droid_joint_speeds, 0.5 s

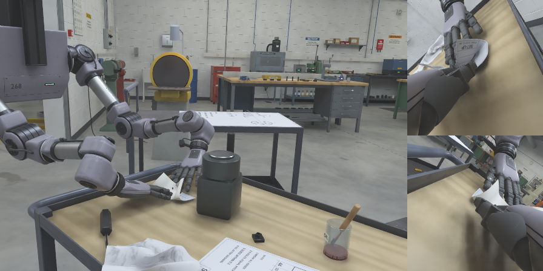R joints 41 -13 58 39 -85 -73, 608 0 807, 3 23 -97, 15 96 23, 29, tips 55 104 74, 30 142 99, 5 155 101, -20 145 97, -44 120 88. L joints 38 8 68 48 -89 -75, 626 219 817, 14 -9 -99, -25 96 -12, 29, tips 56 -104 74, 30 -143 97, 5 -153 102, -20 -145 97, -44 -122 85. Torso joints 409. Base. Camera 1282 -643 1267, -56 80 -23, 81 58 3

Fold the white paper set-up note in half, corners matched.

[0.00, 0.00, -0.01, 0.00, 0.01, -0.01, 0.70, 0.000, 0.000, 0.000, 0.000, 0.003, -0.003, 0.000, -0.003, 0.001, 0.000, 0.000, 0.000, 0.001, -0.006, 0.005, 0.00, 0.00, 0.00, 0.00, 0.00, 0.00, 0.73, 0.000, 0.000, 0.000, 0.000, 0.000, 0.000, 0.000, 0.000, 0.000, 0.000, 0.000, 0.000, 0.000, 0.000, 0.000, 0.000, 0.000, 0.000, 0.000]
